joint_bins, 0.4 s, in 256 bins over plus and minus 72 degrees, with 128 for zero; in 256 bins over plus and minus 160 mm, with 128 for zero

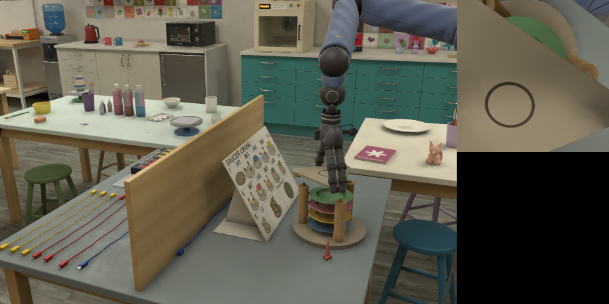R joints 103 24 -112 126 -70 0 70, 563 -33 215, 0 0 -100, -50 87 0, 152, tips 0 -98 173, 15 94 176, -15 93 177. Torso joints 775. Base. Camera 312 1338 786, 37 -86 -34, -92 -39 -2

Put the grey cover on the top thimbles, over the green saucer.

125 129 126 130 129 123 129 254 128 128 128 128 128 128 128 128 128 129 128 128 128
